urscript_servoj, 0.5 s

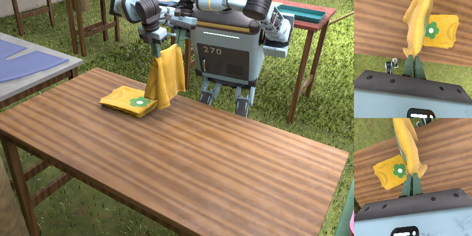R joints 141 38 -91 91 -57 106 -106, 474 -186 306, -24 8 -97, 26 97 1, 3. L joints 155 -9 -85 97 -71 85 92, 330 -147 308, 27 -8 -96, -26 -96 0, 5. Torso joints 378. Base. Camera 1724 400 881, -78 -31 -54, -38 92 3
servoj([2.4684, 0.6549, -1.5930, 1.5893, -1.0005, 1.8461, -1.8537]) # right
rq_move(247) # right
servoj([2.6996, -0.1519, -1.4909, 1.6892, -1.2457, 1.4813, 1.5972]) # left
rq_move(244) # left
set_torso([0.378])
set_base([0.000, 0.000, 0.0000])

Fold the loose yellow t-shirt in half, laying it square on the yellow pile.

servoj([2.4685, 0.6538, -1.5928, 1.5888, -1.0001, 1.8464, -1.8541]) # right
rq_move(255) # right
servoj([2.7001, -0.1508, -1.4908, 1.6906, -1.2456, 1.4814, 1.5993]) # left
rq_move(255) # left
set_base([-0.004, -0.082, 0.0361])
